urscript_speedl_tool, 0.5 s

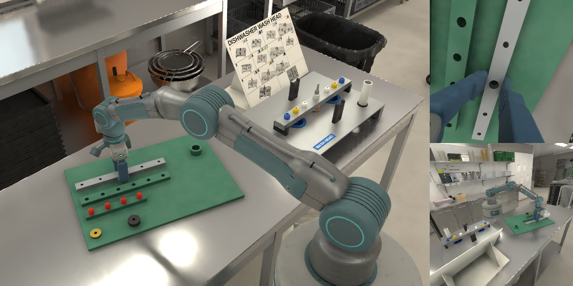R -308 1017 1069, -2 100 5, -43 -5 90, 28. Base. Camera 1041, 0 64 77, 100 -1 0

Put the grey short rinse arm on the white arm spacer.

speedl(in_tool([-0.001, 0.002, -0.048, 0.00, 0.00, 0.00]), a=5)
rq_move(255)
set_base([0.000, 0.000, 0.000])
